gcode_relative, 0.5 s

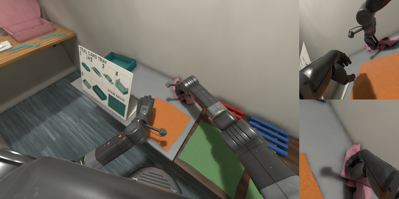R 627 -34 819, 1 0 -100, 98 20 1, 0, tips 15 49 120, 22 54 125, 4 55 124, -13 52 122, -28 54 109. L 431 104 893, 59 1 -81, -81 -2 -59, 36, tips 15 -21 124, 21 -72 125, 4 -73 125, -12 -73 121, -27 -75 109. Base. Head 14 52. Camera 66 19 1444, 59 15 -79, 24 -97 0

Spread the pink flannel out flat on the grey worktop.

T1 G91 G1 X0.5 Y1.2 Z15.2
T1 M100 (thumb) -3.0 -21.4 10.4
T1 M100 (index) 0.8 13.4 5.9
T1 M100 (middle) -0.6 7.1 3.2
T1 M100 (ring) -0.1 5.1 0.3
T1 M100 (little) 0.1 5.3 0.8
T2 G91 G1 X0.0 Y0.0 Z0.0 A0.0 B0.0 C0.0 S36.5
